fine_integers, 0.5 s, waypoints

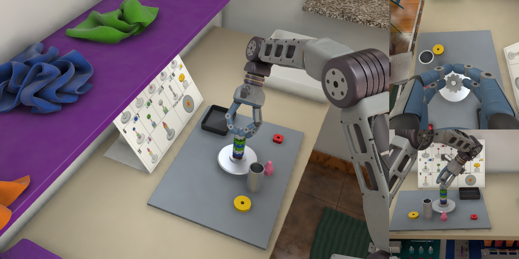R 694 -392 1007, 14 59 -79, 97 -24 0, 0, tips 18 -9 141, 18 5 140, -18 23 146, -18 -24 146. Base. Camera 669 422 1821, 14 -69 -71, -98 -19 -1
69379,-39183,100721,-20825,-16367,-7064,0,1834,-926,14123,1842,479,13961,-1842,2342,14619,-1842,-2406,14594,0,0,0

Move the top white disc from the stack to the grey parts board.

69772,-38085,107807,-20832,-16375,-7063,2907,1833,-2282,14679,1842,2267,14695,-1842,2134,14643,-1842,-2073,14632,5,8,-1
